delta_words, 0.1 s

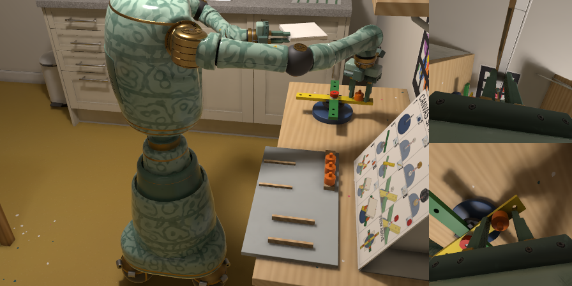R 460 790 1373, 0 100 0, 78 0 -62, 43. L 250 695 1688, 100 3 -4, 3 -100 1, 15. Base. Camera 870, -3 57 82, 100 5 0

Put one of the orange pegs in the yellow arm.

R right 0 L right 0 tipaway 0 close 8 B500500500
